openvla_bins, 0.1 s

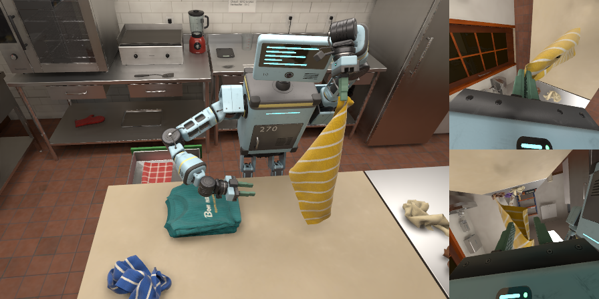R 122 183 1249, 96 10 25, -12 -66 74, 40. L 390 -172 901, 4 99 11, 11 -12 99, 3. Base. Camera 2004, 3 -75 -67

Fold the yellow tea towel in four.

128 128 128 128 128 128 93 128 128 128 128 128 128 9 128 128 128
